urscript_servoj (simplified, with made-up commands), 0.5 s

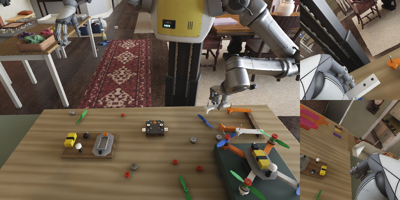R joints 34 146 -83 141 -7 1 112, 329 -483 1250, 0 0 -100, 100 0 0, 104, tips 9 -10 133, 25 112 135, 7 113 135, -11 113 131. L joints 1 54 -32 140 82 -99 -84, 248 256 963, 0 1 -100, 84 54 0, 15, tips 16 -35 134, 25 -66 135, 7 -66 135, -11 -47 60. Torso joints 917. Base. Camera 1029 220 1532, -74 -31 -59, -37 93 -3
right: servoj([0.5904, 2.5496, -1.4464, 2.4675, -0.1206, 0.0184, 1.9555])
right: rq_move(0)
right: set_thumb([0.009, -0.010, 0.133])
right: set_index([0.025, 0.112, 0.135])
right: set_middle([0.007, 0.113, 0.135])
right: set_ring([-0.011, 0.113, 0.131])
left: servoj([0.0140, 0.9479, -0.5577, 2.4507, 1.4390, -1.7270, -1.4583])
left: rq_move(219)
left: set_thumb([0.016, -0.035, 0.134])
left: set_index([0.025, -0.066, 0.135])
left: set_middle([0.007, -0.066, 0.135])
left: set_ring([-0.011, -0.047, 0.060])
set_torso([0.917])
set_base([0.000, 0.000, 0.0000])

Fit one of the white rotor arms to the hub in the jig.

right: servoj([0.5944, 2.5506, -1.4509, 2.4675, -0.1214, 0.0203, 1.9544])
left: servoj([0.2419, 0.6706, -0.6986, 2.2779, 1.3266, -1.6698, -1.1523])
left: rq_move(255)
left: set_thumb([0.016, -0.055, 0.127])
left: set_index([0.024, -0.057, 0.132])
left: set_middle([0.006, -0.057, 0.131])
left: set_ring([-0.011, -0.046, 0.061])
